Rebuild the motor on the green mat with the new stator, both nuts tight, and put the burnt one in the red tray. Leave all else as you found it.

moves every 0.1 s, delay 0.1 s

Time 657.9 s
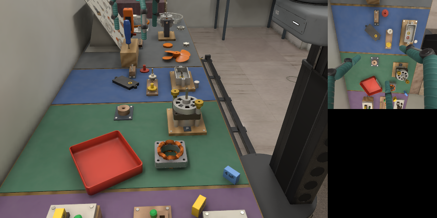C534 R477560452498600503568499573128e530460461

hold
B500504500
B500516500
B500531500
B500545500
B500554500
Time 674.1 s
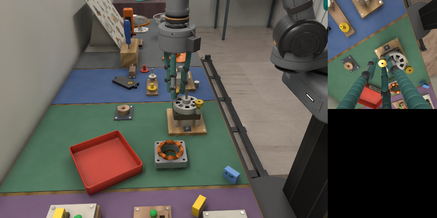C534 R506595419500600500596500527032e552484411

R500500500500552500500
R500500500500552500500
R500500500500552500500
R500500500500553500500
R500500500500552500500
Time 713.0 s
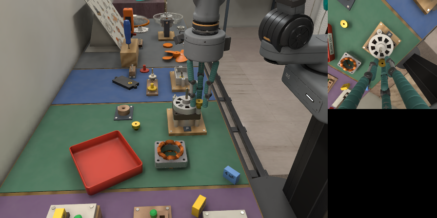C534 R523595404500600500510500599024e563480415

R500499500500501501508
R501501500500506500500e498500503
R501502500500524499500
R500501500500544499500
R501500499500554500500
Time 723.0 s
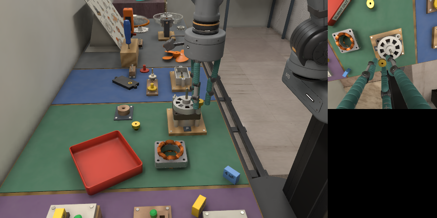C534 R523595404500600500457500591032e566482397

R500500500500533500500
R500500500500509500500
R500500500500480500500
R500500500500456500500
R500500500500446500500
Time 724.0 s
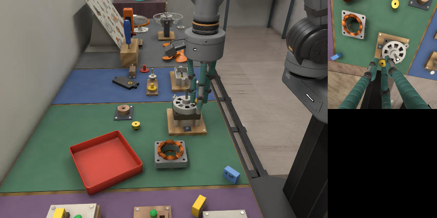C534 R523595404500600500416500555024e566481399

R500500500500444501500
R500500500500444501500
R500500500500444500500e500499502
R500500500501445500500
R500500500501445500500
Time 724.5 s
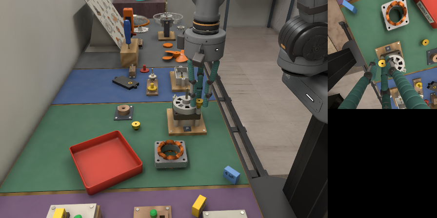C534 R523595404500600500411500455024e566480401

R500500500500444500500
R500500500500444500500
R500500500500444500500
R500500500500445499500
R500500500501445500500
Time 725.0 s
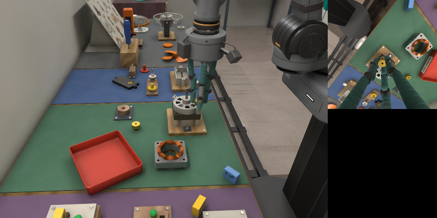C534 R523595404500600500504500400024e565480405

R500500500500444500500
R500500500500444500500
R500500500500444500500
R500500500501445500500
R500500500501445500500
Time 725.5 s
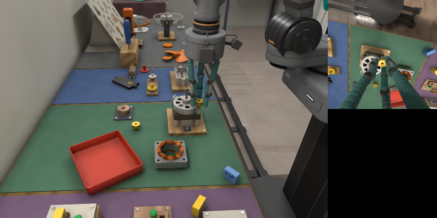C534 R523595404500600500583500444024e565479410

R500500500500444500500
R500500500500444500500
R500500500501445500500
R500499500501445500500
R500498500500444500500
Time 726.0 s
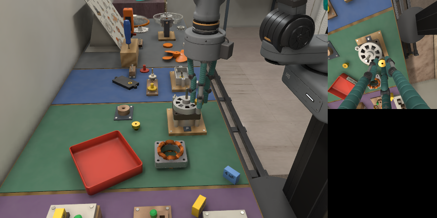C534 R523595404500600500585500553024e564479415

R500498500500445500500
R500497500500449500500
R500497500500467500500
hold
hold
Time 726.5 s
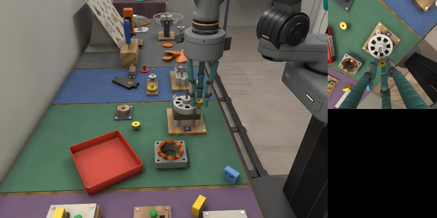C534 R523595404501600500512500599024e563480419

R500497500500500501500
hold
hold
R500499500500501500510
R500500500500506500508e499501504
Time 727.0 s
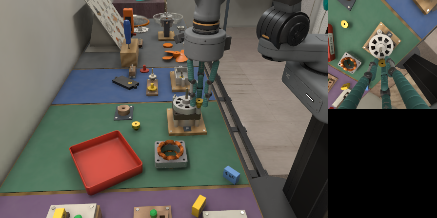C534 R523595404500600500510500599024e563480419

R500500500500524500500
R501500500500544500500
R501500499500554500500
R501501499500555500500
R500501501500555500500
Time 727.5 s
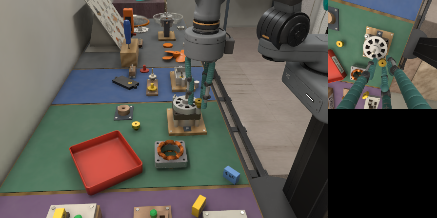C534 R523594404500600500561500579032e563480418

R500500501500555500500
R500500500500555500500
R500500499500555500500
R500500500500555500500
R500500500500555500500
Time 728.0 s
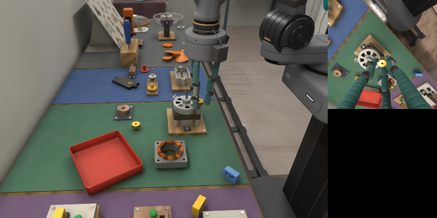C534 R523595404500600500600500498032e564480414

R500500500500554500500
R500500500500555500500
R500500500500556500500
R500500500500555500500
R500500500500555500500
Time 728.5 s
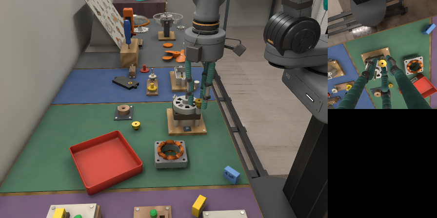C534 R523595404500600500540500408032e565480410

R500500500500554500500
R500500500500555500500
R500500500500555500500
R500500500500554500500
R500500500501555500500
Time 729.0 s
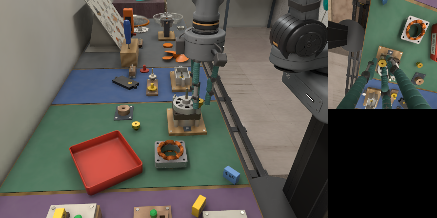C534 R523595404500600499442500419032e565480406

R500499500501555500500
R500499500500555500500
R500500500500555501500
R500500500501556500500
R500500500500555500500
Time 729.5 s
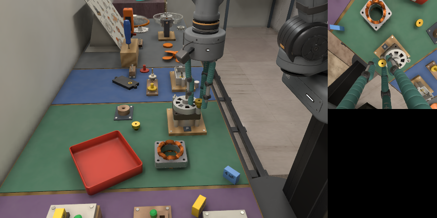C534 R523594404500600499400500508032e566480402

R500500500500554500500
R500500501500554500500
R500500500500555500500
R500500500501555500500
R500500500501552500486
